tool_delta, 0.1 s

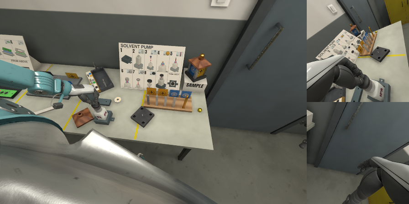R 603 476 188, 0 100 0, 63 0 78, 96, tips 15 -12 123, 24 105 124, 6 106 125. L -299 507 367, 6 100 -2, -73 3 -68, 0, tips 15 -43 124, 24 -50 125, 6 -50 124. Base. Camera 679, 0 81 59, 100 0 0

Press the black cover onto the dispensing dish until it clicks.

R502501500500500500500t500500500i500500500 L498504515499501500500t501486494i498506497m499506498 B500500500
